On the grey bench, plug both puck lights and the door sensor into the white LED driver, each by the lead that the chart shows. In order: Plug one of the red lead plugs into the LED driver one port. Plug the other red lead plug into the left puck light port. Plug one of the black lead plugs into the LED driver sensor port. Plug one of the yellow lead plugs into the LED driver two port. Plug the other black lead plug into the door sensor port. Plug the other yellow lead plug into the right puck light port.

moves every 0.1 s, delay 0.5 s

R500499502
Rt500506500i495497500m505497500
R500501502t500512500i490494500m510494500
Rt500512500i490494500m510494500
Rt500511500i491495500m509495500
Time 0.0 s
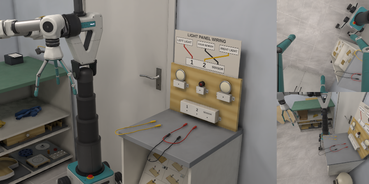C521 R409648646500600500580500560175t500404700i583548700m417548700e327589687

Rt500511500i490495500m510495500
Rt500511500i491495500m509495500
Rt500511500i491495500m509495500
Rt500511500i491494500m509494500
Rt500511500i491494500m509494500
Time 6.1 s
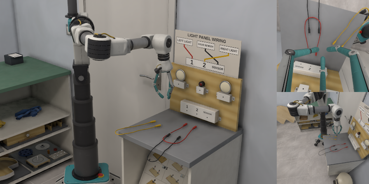C521 R537681708510599506448500586026t500481700i517510700m483510700e457599648

R505500506500498500500
R514502512499495501500e519494508
R525504519498492501500e534492514
R533506525497490502500e544490520
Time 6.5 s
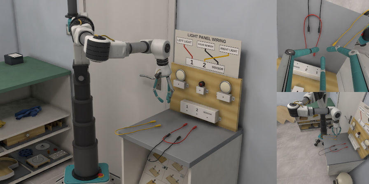C521 R537686708511599508443500583026t500481700i517510700m483510700e456601648

R540509531497487502500e552491527
R545512535497485502500e559493535
R547518536497484502500e558496539
R545526535497484502500
R535538527496483502500
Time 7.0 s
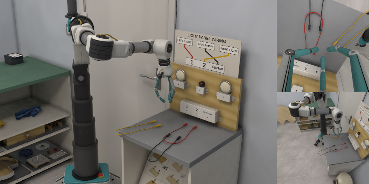C521 R540686711510599508440500580026t500481700i517510700m483510700e462599650

R524547519496483502500
R512554511496484502500
R505556505497485502500e520522521
R501551503498487501500e514520516
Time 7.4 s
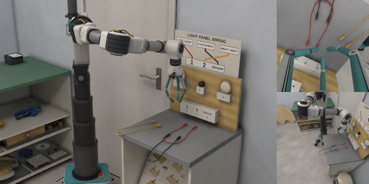C521 R554690720506600506429501570026t500481700i517510700m483510700e480596660

R499544501498490501500
R499535501
R498527501499497500500
R499516501
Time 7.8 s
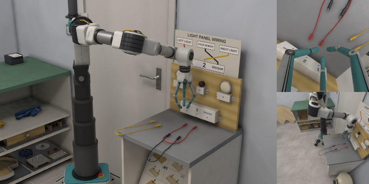C521 R564704727502600502417500556026t500481700i517510700m483510700e494600672

hold
hold
hold
hold
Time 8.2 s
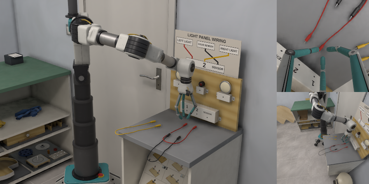C521 R564720728500600500411500545026t500481700i517510700m483510700e499606677

R498503500500501500500t500502500i498499500m502499500
R498508500
R498511499500502500500
R499512500
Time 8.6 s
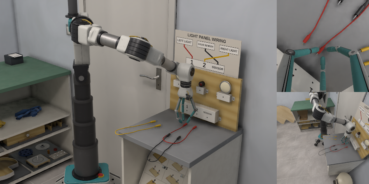C521 R564724728500600500410500544026t500481700i517510700m483510700e499609678

R499510500
R499508501t500502499i498499499m502499499
R499506501t500502500i499499500m501499500
R499505501t500501500
hold
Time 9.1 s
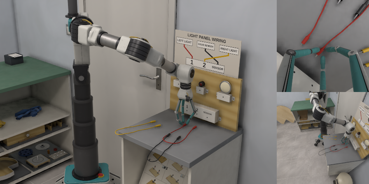C521 R564727727500600500411500545022t500482700i515509700m485509700e499610678

hold
hold
Rt500503500i498499500m502499500
Rt500505500i496498500m504498500
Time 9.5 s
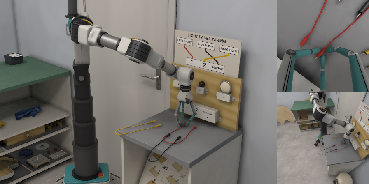C521 R564730727500600500411500546019t500484699i514508699m486508699e500611679

hold
Rt500501500i496497500m504497500
Ri496497500m499499500
Rt500505498i495497498m505496498
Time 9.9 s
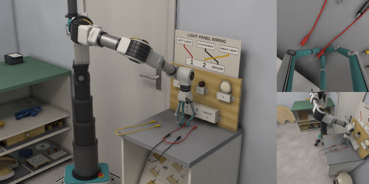C521 R564730727500600500411500546019t500484699i514508699m486508699e500612679

Rt500512496i488493495m513492495
Rt500519493i481489491m521488491
Rt500519493i482487492m520487491
Rt500518494i484487492m513486493
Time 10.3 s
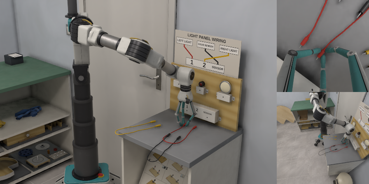C521 R564730727500600500411500546015t500486700i512507700m489507700e500612679

Rm511486494
Ri485487493m510485494
hold
Ri486486493
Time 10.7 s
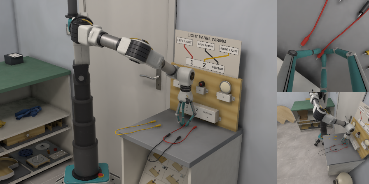C521 R565730727501600500411500546007t500488699i507506698m496507697e500612679

hold
R497499501m510484493
R497495501
R497489500501501500500i487485492m509484493
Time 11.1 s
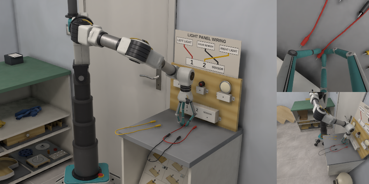C521 R565730727501600500411501546006t500488699i507506698m496506697e500612679

R497482500502502499500t500517494i492488495m506487496
R494476502503503497500t500514495i495490497m502489498e491488487
R488473506504505497500
R481474510504506496500t500516494i496490497
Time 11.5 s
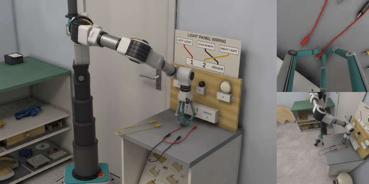C521 R564730727501600500411501546006t500487699i507505698m495505697e500612679

R473479515505506496500t500518494m502489497
R472486519505506496500
R477493522505506496500t500516494
R487498522504505497500
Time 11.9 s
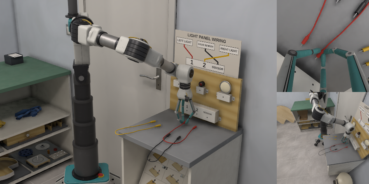C521 R564725728502600502412501548007t500486699i507505698m494505698e498610677

R496503519503503498500
R502504514502502499500
hold
R501500504
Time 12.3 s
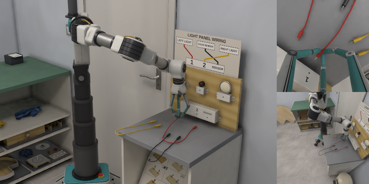C521 R557719732507600507416502553007t500487699i507505698m494505698e492607670

R499499502
hold
hold
R505499508
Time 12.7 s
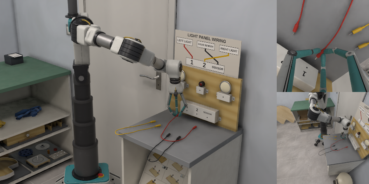C521 R556720738509599510418502557007t500486699i507505698m494505698e492608670

R511499514500499499500
R516499519
R517500519
R514499517
R511499513
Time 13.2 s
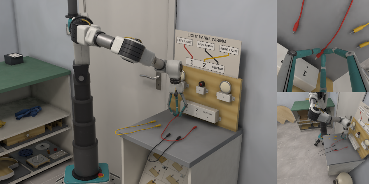C521 R556720739510599510418502557007t500486699i507505698m494505698e492608670

R508498510
R505499507
R503498505501500499500
R501497504502500497500t500517494i497489497m501489498
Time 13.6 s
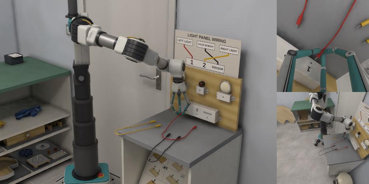C521 R561720744510599510418503557007t500486699i507505698m494505698e496609675

R500496503504500496500
R500496503506500495500
R501496504506500495500e491501490
R502496505506500495500i495488496m502489497e492500491
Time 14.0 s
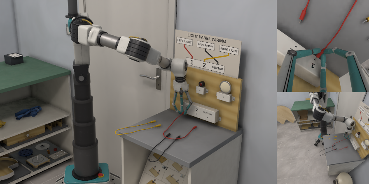C521 R564720747510599510418503556007t500486699i507505698m494505698e499610678

R503496506504499495500t500519493i493487495m504487496
R503496507504499496500t500520492i490485494m506485495
Rt500521491i488485493
Ri488485493
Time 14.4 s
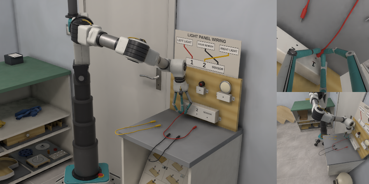C521 R564720747514598514418503557007t500486699i508505698m494505698e498610676

Rm504485496
hold
hold
R499497503503500498500t500511496i494492497m502493498
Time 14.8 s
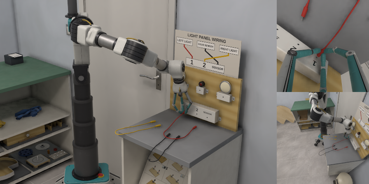C521 R565719747518597518418504557007t500486699i509504698m496504697e496610674

R497498501505501495500t500501500i499500500m500500499
R496498499510501492500t500499500i501500500m499500500
R495500498515502489500t500499500i501501500m498501500
R495501496518502487500t500498499i501500499m497501500
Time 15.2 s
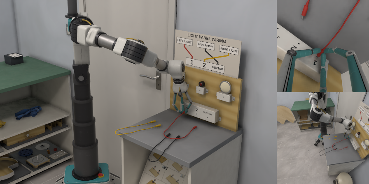C521 R565719748518596519418504557006t500486699i509504698m496504698e495610674

R494503494519503486500i501501499m497502500
R494503494520503485500t500494500i506504500m491504501
R495503494520503485500t500496501i506504501m491504502
R495504494520503486500t500498501m492503501
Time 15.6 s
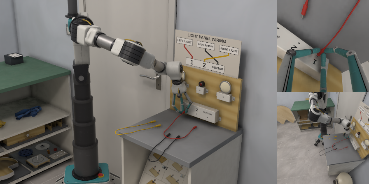C521 R565719748524594525419505558010t500484699i511505699m495504697e492611671

R495504495519502486500i500500501m498500501
R494504497517502488500i500500501m501499500
R494503498515501489500t500506498i493496498m509495498
R495502498513501490500t500503500i499499500m501500500
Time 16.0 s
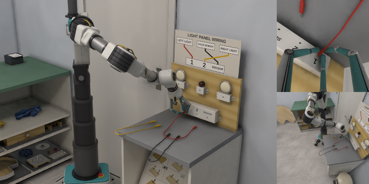C521 R565719748538582542421505562021t500480699i515508698m488508698e481616662

R495503498512501491500t500506499i493496498m506497498
R496504497512502491500t500499501i502502501m496503501
R496504496513503491500i502501501m498501501
R496505496515503489500t500499500i501501501m498501501e456554513
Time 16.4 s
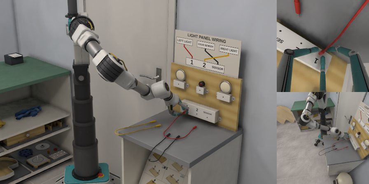C521 R565720747550566556424504565025t500479699i516509699m485508699e468626656

R497505496516503488500t500505498i493496498m507496498e455557520
R497505496514503489500t500502500i499499500m501500500e463548520
R497503496t500503500i496498499m504498499
Rt500509498i489494496m511494496
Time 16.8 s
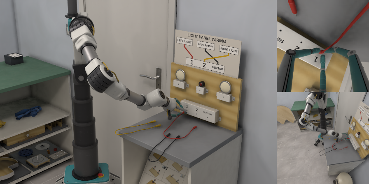C521 R565720747557553563425503566017t500484699i512507698m488507698e457638656

Rt500516494i480489491m520488491
Rt500512496i486492494m515491494
Rt500511496i486492494m514491494
Rt500511496i486491494m514491494
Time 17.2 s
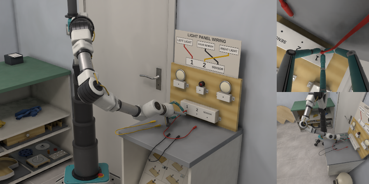C521 R564720746564535569427500568013t500486698i510506698m490506698e445654661

R500498502t500512496i485491494m515491494
R501497503i485491493
R502497504m516490493
Rt500514495i483490492m517489492
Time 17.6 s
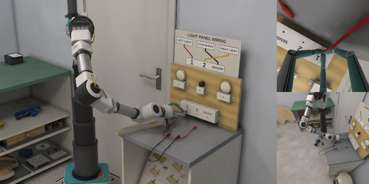C521 R564720746565532569427500569003t500490697i506504697m494504697e442658663

R502498504
hold
R502498504
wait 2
R502497505t500517494i479487490m520487491
